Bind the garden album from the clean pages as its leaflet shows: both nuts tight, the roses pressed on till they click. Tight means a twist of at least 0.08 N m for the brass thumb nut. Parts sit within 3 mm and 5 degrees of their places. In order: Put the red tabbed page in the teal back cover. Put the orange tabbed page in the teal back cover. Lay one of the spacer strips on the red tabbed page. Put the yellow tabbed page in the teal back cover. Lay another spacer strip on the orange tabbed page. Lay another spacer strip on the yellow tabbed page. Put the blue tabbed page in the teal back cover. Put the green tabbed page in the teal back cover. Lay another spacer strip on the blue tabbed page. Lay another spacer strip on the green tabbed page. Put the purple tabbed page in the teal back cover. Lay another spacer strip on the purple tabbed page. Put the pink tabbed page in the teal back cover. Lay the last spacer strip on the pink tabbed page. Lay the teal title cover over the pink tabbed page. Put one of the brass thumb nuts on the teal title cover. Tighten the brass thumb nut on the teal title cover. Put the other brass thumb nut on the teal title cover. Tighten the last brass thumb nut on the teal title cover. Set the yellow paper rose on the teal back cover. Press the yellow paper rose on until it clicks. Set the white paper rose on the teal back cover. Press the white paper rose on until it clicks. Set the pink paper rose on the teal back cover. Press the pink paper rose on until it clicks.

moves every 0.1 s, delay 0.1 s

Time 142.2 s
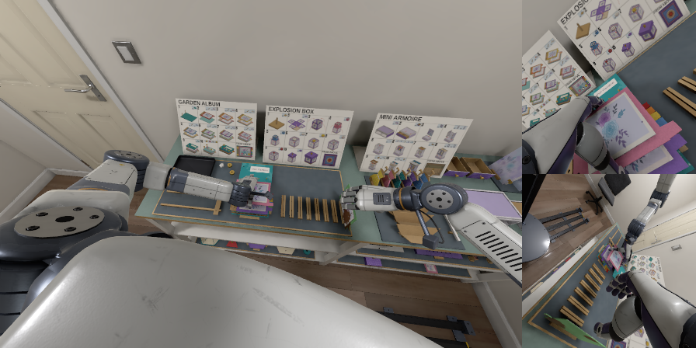C555 R582637316506593535401503511060t515509625i521584625m504584625r488585622l473587609e633584225 L491678350503600502487503401096t515519619i521384619m504387620r488388619l472392600e410594322 E521555

hold
hold
L501500499
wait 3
L498501494
L497503487501500499500
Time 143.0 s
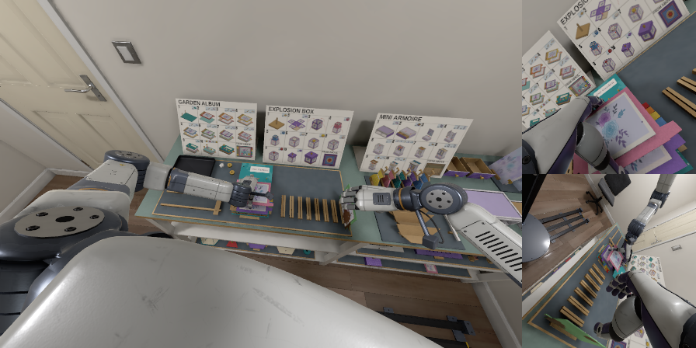C555 R582637316506593535401503511060t515509625i521584625m504584625r488585622l473587609e633584225 L491678350503600502486503401096t515519619i521384619m504387620r488388619l472392600e410594322 E521555

L496504484
L497503486501500499500
L498504492
L499505498
L500506500
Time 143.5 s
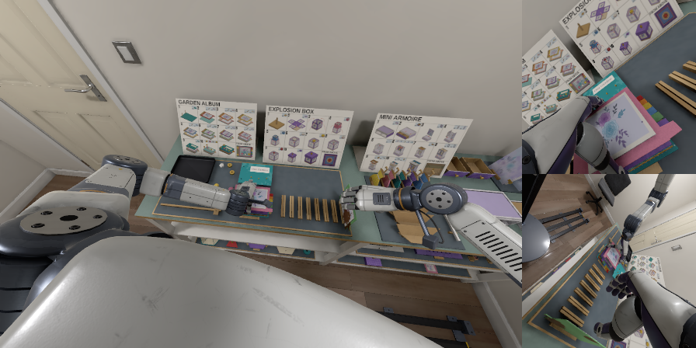C555 R582637316506593535401503511060t515509625i521584625m504584625r488585622l473587609e633584225 L490679344505600504487504401096t515519619i521384619m504387620r488388619l472392600e408596319 E521555

L500505500e503500502
L500506500t500497501i500505502r499504501
L500507500
hold
Lt499497501r500502501
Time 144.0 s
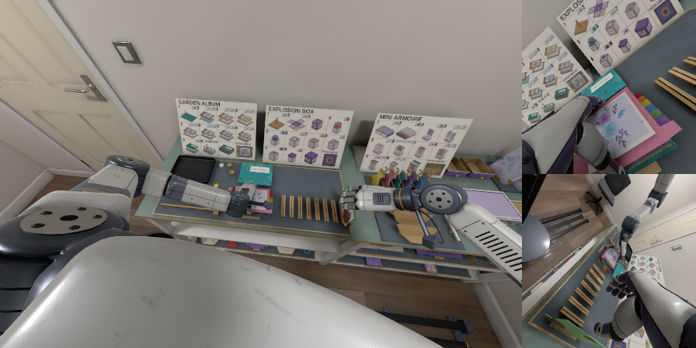C555 R582637316506593535401503511060t515509625i521584625m504584625r488585622l473587609e633584225 L489682344505600504487504401096t516519619i521384618m504387620r487388618l472392600e410597319 E521555

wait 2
L500501500
Lt498497501i500503502
L500503500t498499500i500502501
L500506500
L500506500t499500500r501502501
